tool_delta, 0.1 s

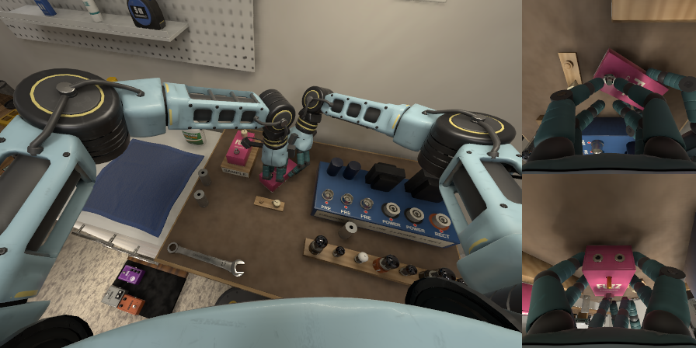R 82 519 387, -33 89 -32, 70 0 -71, 54, tips 19 -35 131, 19 35 131, -19 35 131, -19 -35 131. L 46 482 329, 8 100 -3, 28 0 96, 12, tips 19 14 131, 19 -14 131, -19 -14 131, -19 13 131. Base. Camera 550, 0 83 56, 100 0 0

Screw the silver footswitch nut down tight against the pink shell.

R500500501500500500485t500514498i500477495m500477495r500522496 L503510499494500429499t500500501i500500500m500500500r500500500 B500500500
